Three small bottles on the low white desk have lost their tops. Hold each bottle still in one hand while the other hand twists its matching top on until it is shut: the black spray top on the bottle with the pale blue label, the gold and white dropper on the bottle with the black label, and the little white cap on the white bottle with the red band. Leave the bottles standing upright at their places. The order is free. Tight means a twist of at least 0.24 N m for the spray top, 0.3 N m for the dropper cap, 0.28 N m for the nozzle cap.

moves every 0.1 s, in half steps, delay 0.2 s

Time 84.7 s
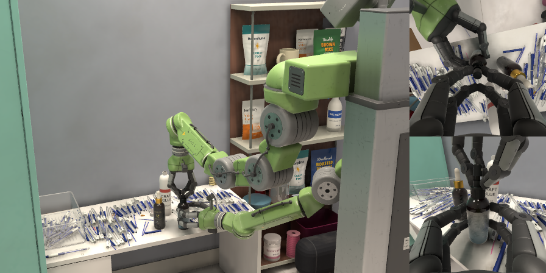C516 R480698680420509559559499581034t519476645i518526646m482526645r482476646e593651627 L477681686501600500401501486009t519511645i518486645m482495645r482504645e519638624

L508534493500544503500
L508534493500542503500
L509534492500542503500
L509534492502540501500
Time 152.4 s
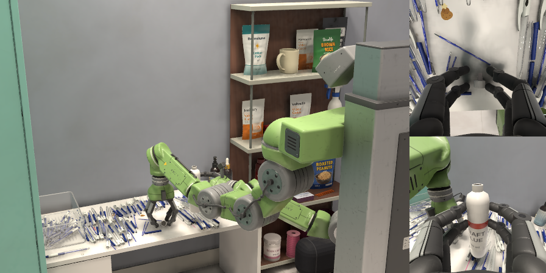C516 R490673691424509564565499576034t519476646i518526646m482525646r482476646e609687626 L458708685500600500595500530030t518523647i518477647m482477646r482523646e508664628

L503498510473504492500
L502496504482502497500
hold
L501500498500500500500
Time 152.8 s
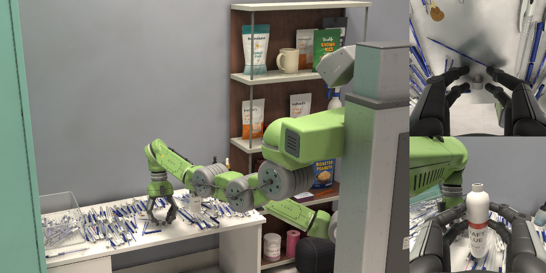C516 R490673691424509564565499576034t519476646i518526646m482525646r482476646e609687626 L459708687506598481596500528029t518523647i518477647m482477646r482523646e504650637

hold
Li500499500
Lt500497499i500503500m500502500r500498500
L501500498502498501500t500494499i500505500m500504500r500495500
L500500500502496501500t500495500
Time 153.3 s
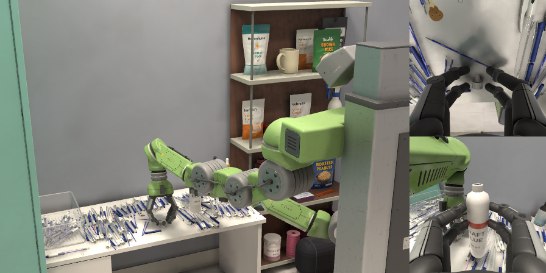C516 R490673691424509564565499576034t519476646i518526646m482525646r482476646e609687626 L459708687506598480596500528029t518523647i518478647m482477646r482523646e503647639

L501500498503496500500t500496500i500505500m500504500r500495500
Lt500496500i500505500m500504500r500495500
Lt500495500i500505500m500504500r500495500
L501496498i500504500m500499500r500501500
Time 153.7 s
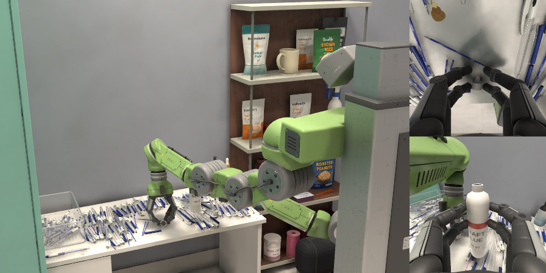C516 R490673691424509564565499576034t519476646i518526646m482525646r482476646e609687626 L459708687506598481595500530018t518517646i518483646m482481646r482518646e503648638

L501490498t500496500i500504500m500499500r500501500
L501482498t500496500i500504500
L502474501508500503500t500496500i500504500
L502474501515500507500t500496500i500504500
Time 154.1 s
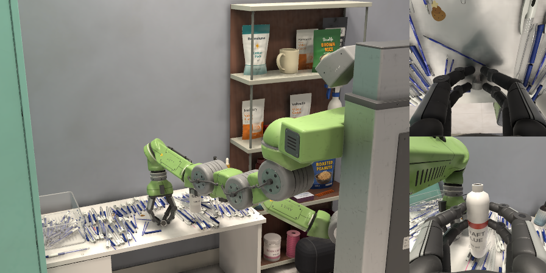C516 R490673691424509564565499576034t519476646i518526646m482525646r482476646e609687626 L459708687506598481595500530009t518512646i518487646m482481647r482518647e503648638

L501484498514500505500t500496500i500504500
Lt500496500i500504500
Lt500499499i500502499m500503499r500497499
Lt500496498i500507497m500508498r500491497
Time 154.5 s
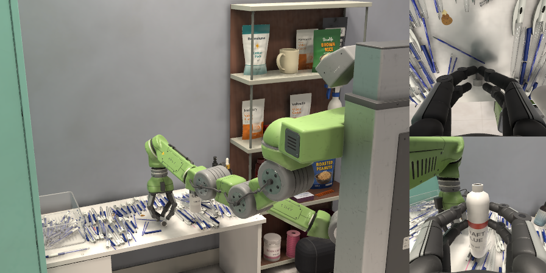C516 R490673691424509564565499576034t519476646i518526646m482525646r482476646e609687626 L458704687503599489595500530000t518506647i518492647m482481647r482518647e505651635

Lt500507500i500495500m500506500r500496500
Lt500512501i500489501m500498501r500504501
L502498497t500516500i500485500m500491501r500511501
L504500495497500498500
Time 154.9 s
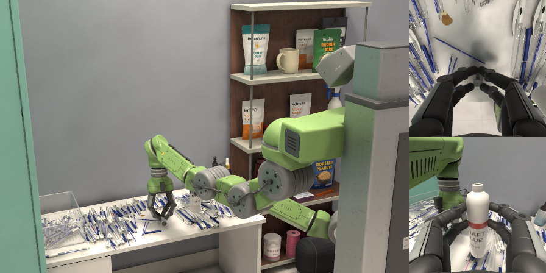C516 R490673691424509564565499576034t519476646i518526646m482525646r482476646e609687626 L458704687503599489595500530002t518509646i518491646m482486646r482512646e505651635

L504502495494502498500t500505500m500495500
L504506495491502498500i500497500r500502500
L505508496491502498500
L504512498494502498500
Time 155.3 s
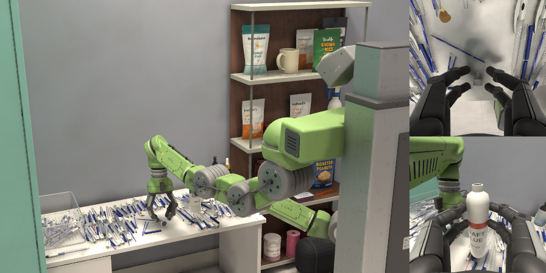C516 R490673691424509564565499576034t519476646i518526646m482525646r482476646e609687626 L459704687504599486596500530028t518522647i518478646m482478647r482522646e504650635

L503514500496502499500
L501512498
L501506498
hold
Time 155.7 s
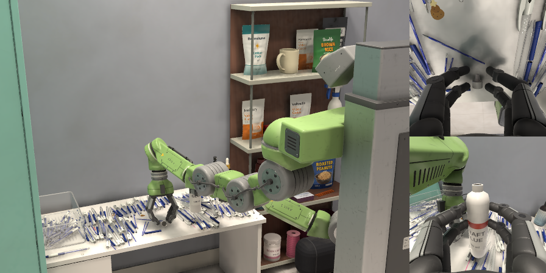C516 R490673691424509564565499576034t519476646i518526646m482525646r482476646e609687626 L459707686506598481596500528029t518522647i518478646m482478647r482522646e504649637

hold
Lt500497500i500502500m500503500r500498500
Lt500495500i500504500m500505500r500496500
Lt500495500m500505500r500496500
Lt500495500i500504500m500505500r500496500
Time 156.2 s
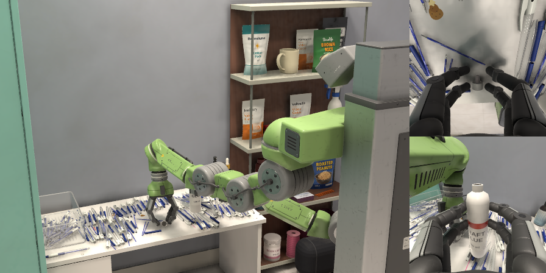C516 R490673691424509564565499576034t519476646i518526646m482525646r482476646e609687626 L459708686505598481596500528027t518521647i518478646m482479647r482522646e504649638

Lt500495500i500504500m500505500r500496500
Lt500495500i500504500m500505500r500495500
Lt500495500i500504500m500500499r500501500
Lt500495500i500504501r500501500
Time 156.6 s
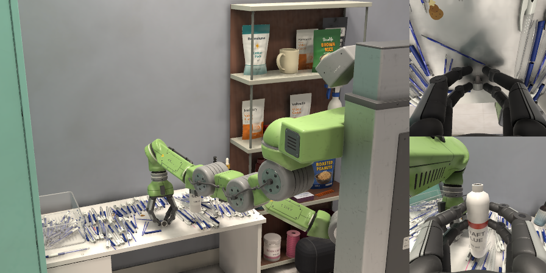C516 R490673691424509564565499576034t519476646i518526646m482525646r482476646e609687626 L459708686505598481596500528015t518514647i518483646m482484647r482518647e504649638

Lt500495500i500504500m500500499
Lt500495500i500505500
Lt500495500i500505500m500499501
Li500505500m500499500
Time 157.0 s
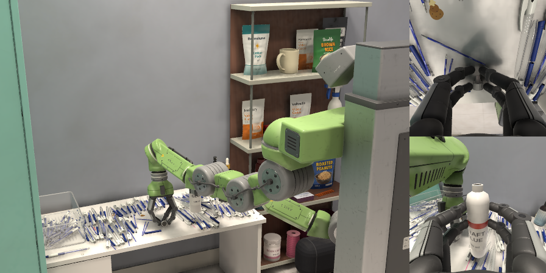C516 R490673691424509564565499576034t519476646i518526646m482525646r482476646e609687626 L459708686505598481596500528004t518508647i518488647m482483646r482519647e504649638

Li500505500
Lt500498499i500503499m500504499r500496499
Lt500493497i500509496m500510497r500490497
Lt500489495i500514493m500515495r500485494
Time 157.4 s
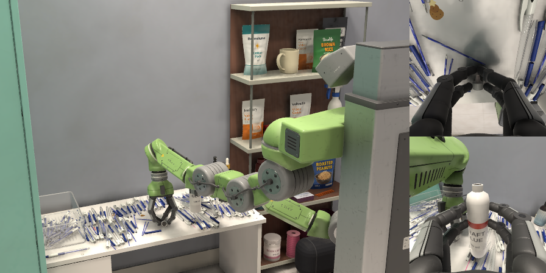C516 R490673691424509564565499576034t519476646i518526646m482525646r482476646e609687626 L459708686505598481596500528000t518505647i518492647m482483646r482519647e504649638

Lt500490496i500513494m500513496r500486495
Lt500493496i500510495m500510496r500489496
hold
Lt500495497i500508496m500507497r500492497
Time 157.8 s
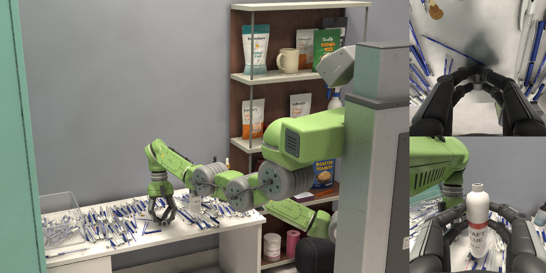C516 R490673691424509564565499576034t519476646i518526646m482525646r482476646e609687626 L459708686505598481596500528000t518503647i518492647m482485646r482517646e504649638

Lt500494497i500510496m500509497r500490497
Lt500492496i500512495m500511496r500488496
L501488498504500501500t500491496i500513494m500513495r500487495
L501478498512500504500t500490495i500515493m500514494r500485494
L500470503527502508500
L501468508544506511500t500493497i500511495m500510497r500489496
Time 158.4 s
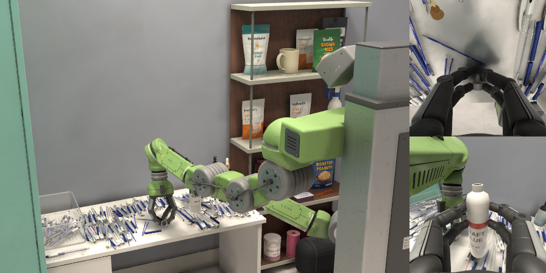C516 R490673691424509564565499576034t519476646i518526646m482525646r482476646e609687626 L459708686505598482596500528000t518504646i518492646m482485646r482517646e504649637

L499474512556510513500t500498499i500504498m500504499r500496499
L498484516563510510500i500503498
L494492521565510510500
L492494524567510511500t500498498
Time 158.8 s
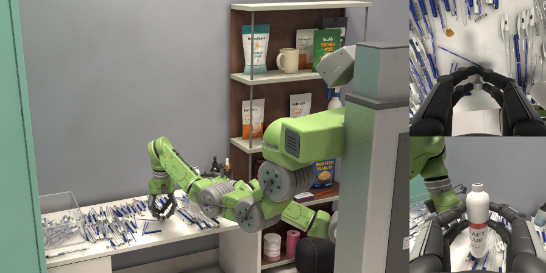C516 R490673691424509564564499576034t519476646i518526646m482525646r482476646e609687626 L458702689497599515597499524000t518504646i518492646m482484646r482517646e508662627

L491496525569510512500
L491498525568510510500t500498499
L491502525568510510500
L492504524570510511500
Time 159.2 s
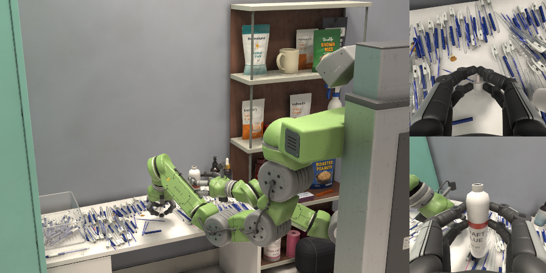C516 R490673691424509564564499576034t519476646i518526646m482525646r482476646e609687626 L457700696493581559599497516000t518505646i518492646m482484646r482517647e513679613

L493506520570508511500
L493508512567508511500
L494514508560506508500
L495522506549504505500
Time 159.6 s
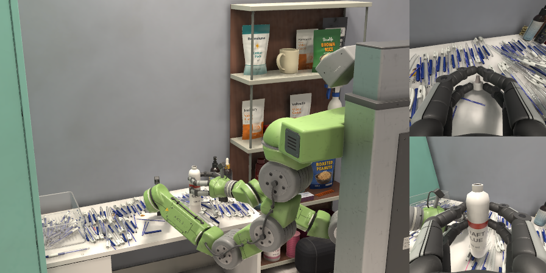C516 R490673691424509564565499576034t519476646i518526646m482525646r482476646e609687626 L455700701494544589600499508000t518505646i518492646m482484646r482517647e518691602

L496524502529502502500
L497520500513500500500
L500510500
L503510500
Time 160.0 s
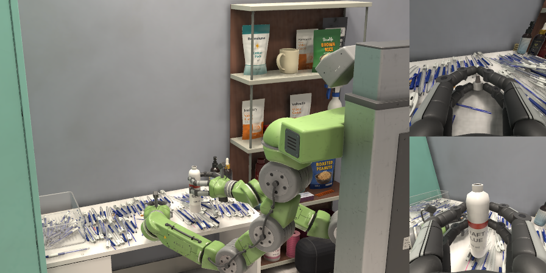C516 R490673691424509564565499576034t519476646i518526646m482525646r482476646e609687626 L454703702495518598600500505000t518505646i518492646m482485646r482517647e521696597

hold
hold
hold
L501500498502500501500
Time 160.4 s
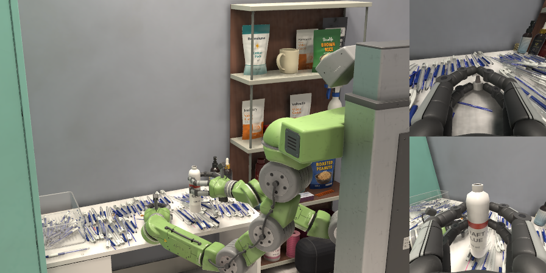C516 R490673691424509564565499576034t519476646i518526646m482525646r482476646e609687626 L454705702495517598600500505000t518505646i518492646m482485646r482517647e521697597

hold
L501502496
hold
hold
hold
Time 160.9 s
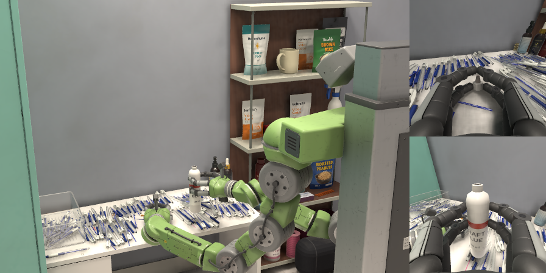C516 R490673691424509564565499576034t519476646i518526646m482525646r482476646e609687626 L454705702495516599600500505000t518505646i518492646m482485646r482517647e521697597

Lt500500499i500501499m500503499r500496498
Lt500509500i500494500m500499499r500500499
Lt500518501i500486501m500493500r500505500
Lt500519500i500484501m500492500r500506500
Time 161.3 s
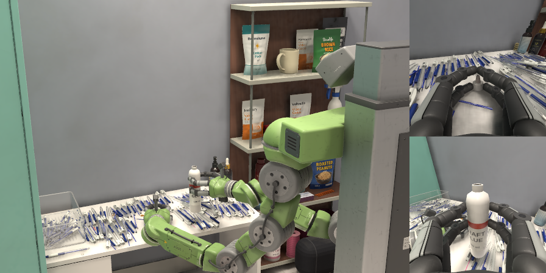C516 R490673691424509564565499576034t519476646i518526646m482525646r482476646e609687626 L454706702495516599600500505000t518505646i518491646m482484646r482517646e521697597

Rt500534483i499452472m499454473r499545474 Lt500512500m500493501r500506500
Lr500503500
Li500498500m500499500
hold
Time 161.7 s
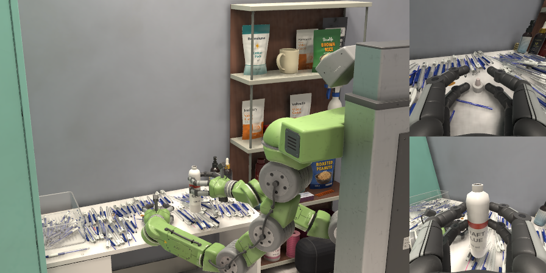C516 R490673691424509564565499576034t519476646i518526646m482525646r482476646e609687626 L454706702495516599600500505033t518525646i518476647m482477646r482523646e521697597

Lt500499500i500501500
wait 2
L502484497
L501470496
L502458494490496500500
L502456497476492499500
L504460498458484496500
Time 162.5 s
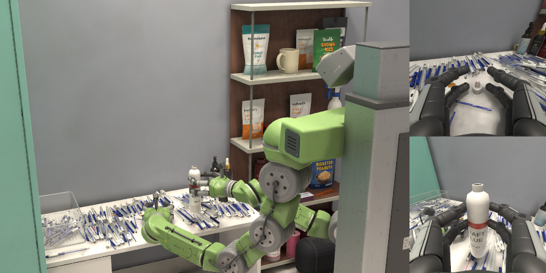C516 R490673691424509564565499576034t519476646i518526646m482525646r482476646e609687626 L454703701495516599600500505033t518524646i518476647m482476646r482524646e521697597

L503466500446476491500
L501478498443466479500
L500488500446458469500
L502498501448454463500
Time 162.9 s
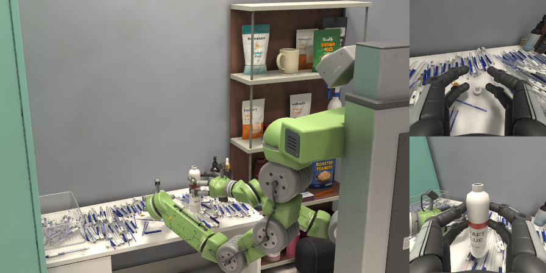C516 R490673691424509564565499576034t519476646i518526646m482525646r482476646e609687626 L454697701486541590599499515032t518524646i518476647m482476646r482524646e522693599

L502498504448452463500
L505500504448452463500
L506500505448452463500
L511502506448454463500
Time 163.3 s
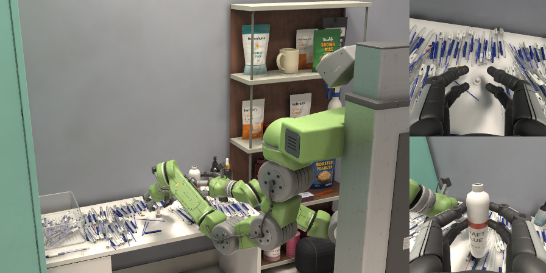C516 R490673691424509564565499576034t519476646i518526646m482525646r482476646e608687626 L454697700477575562588488547032t518524646i518476647m482476646r482524646e518682611

L511502506450454464500
L512506507454458467500
L512506507460462470500
L512504504468470476500
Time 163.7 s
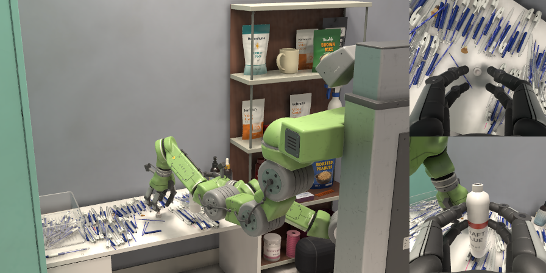C516 R490673691424509564565499576034t519476646i518526646m482525646r482476646e609687626 L455698700485596524564490576032t518524646i518476647m482476646r482524646e511661628

L509498502483484487500
L506496499
hold
hold
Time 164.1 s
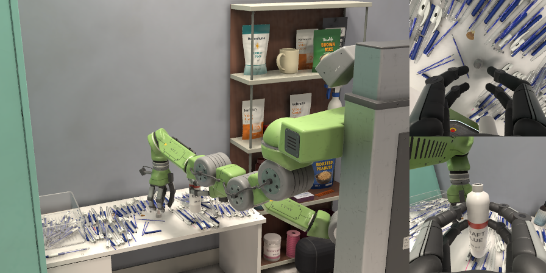C516 R490673691424509564565499576034t519476646i518526646m482525646r482476646e609687626 L458700701499600501546500589032t518524646i518476647m482476646r482524646e505641639

L500512500i500501500
L500526500t500497500i500506499m500506499r500494499
L501532498t500499500i500501500m500501500r500499500
L501526498t500498499i500504499m500504499r500496499
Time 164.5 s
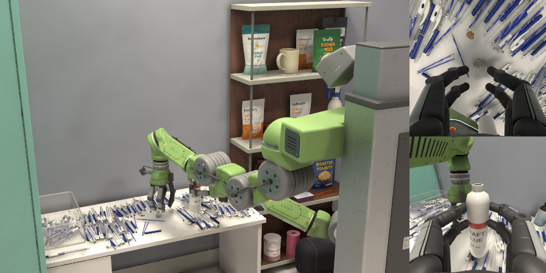C516 R490673691424509564565499576034t519476646i518526646m482525646r482476646e609687626 L458700701500600500546500589032t518524646i518476646m482476646r482524646e505641639

L503520500t500500501i500498501m500498501r500502501
L503516500t500500501
L501512498m500498501r500502501
L501508498i500499500
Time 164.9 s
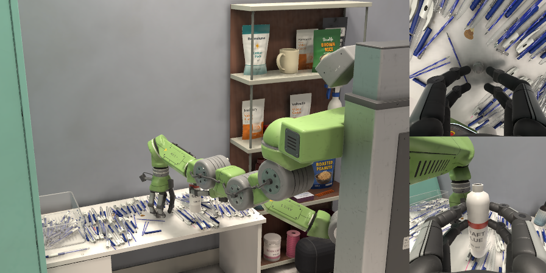C516 R490673691424509564565499576034t519476646i518526646m482525646r482476646e609687626 L458707701500600500546500589027t518522646i518479646m482479646r482521646e505644639

hold
L503500500
hold
hold
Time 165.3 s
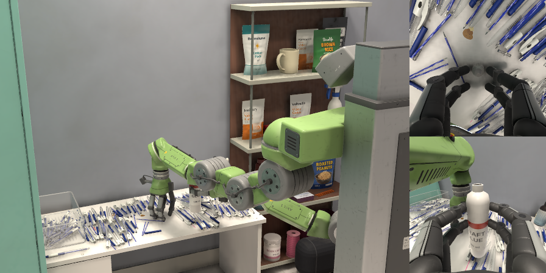C516 R490673691424509564565499576034t519476646i518526646m482525646r482476646e609687626 L458709701500600500546500589029t518522647i518477647m482478647r482522647e505645639

Lt500496500i500503500m500503500r500497500
Lt500494500i500505500m500505500r500495500
Lt500494500i500505500m500505500r500495500
Lt500494500i500505500m500505500r500495500
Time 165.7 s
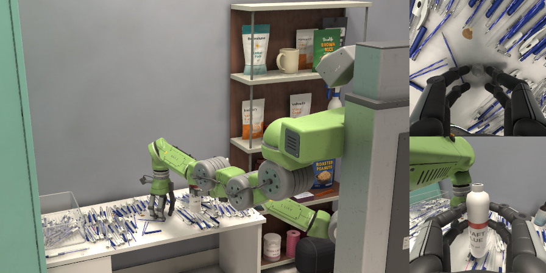C516 R490673691424509564565499576034t519476646i518526646m482525646r482476646e609687626 L458709701500600500546500589026t518520647i518479647m482479647r482521647e505645639

Lt500497500i500502500m500505500r500495500
Lt500500499i500501500m500505500r500495500
Lt500500499m500505500r500494500
Lm500505500r500494500
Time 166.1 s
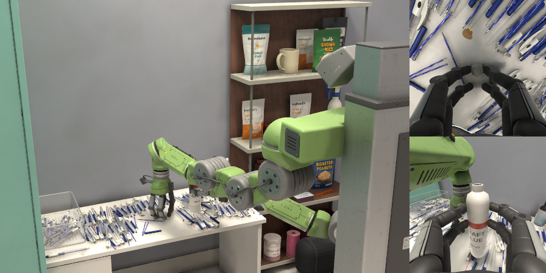C516 R490673691424509564565499576034t519476646i518526646m482525646r482476646e609687626 L458709701500600500546500589019t518516647i518481647m482484647r482516647e505645639

Lm500505500r500494500
Lm500506500r500494500
Lm500506500r500495500
Lt500496499i500506498m500504498r500495498
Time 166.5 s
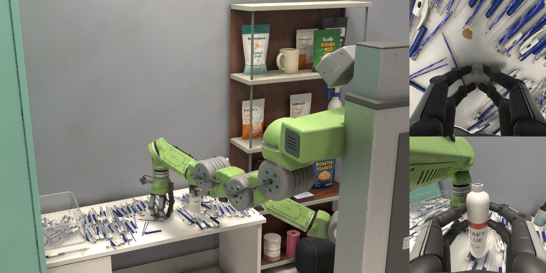C516 R490673691424509564565499576034t519476646i518526646m482525646r482476646e609687626 L458709701500600500546500589020t518517647i518481647m482491647r482508647e505645639

Lt500490496i500515494m500512493r500488493
Lt500485493i500523490m500519488r500480488
Lt500484493i500524490m500521488r500479488
Lt500484493
